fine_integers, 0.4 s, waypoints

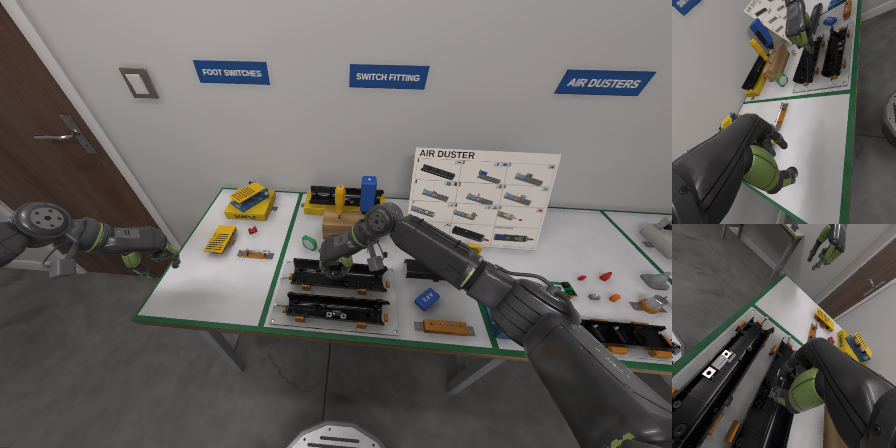R 488 39 71, 1 0 -100, 0 100 0, 8, tips 15 31 124, 15 63 125, 7 45 63, -10 42 56, -22 41 51. L 421 443 140, 0 0 -100, -65 76 0, 18, tips 15 -24 124, 15 -70 125, 6 -43 74, -10 -40 66, -22 -39 60. Base. Camera 105 9 636, 71 5 -70, 7 -100 0
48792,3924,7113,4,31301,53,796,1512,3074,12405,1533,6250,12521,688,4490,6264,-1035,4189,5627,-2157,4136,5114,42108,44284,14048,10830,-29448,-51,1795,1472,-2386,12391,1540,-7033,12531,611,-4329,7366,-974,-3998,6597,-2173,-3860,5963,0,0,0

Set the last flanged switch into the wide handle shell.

48654,3350,6224,140,31245,596,0,1611,4360,12013,1727,5036,12167,686,4497,6264,-1059,4215,5601,-2111,4135,5106,42109,44289,14046,10831,-29448,-60,1816,1484,-2335,12397,1539,-7027,12530,602,-4344,7393,-977,-3992,6591,-2156,-3855,5965,1,8,1
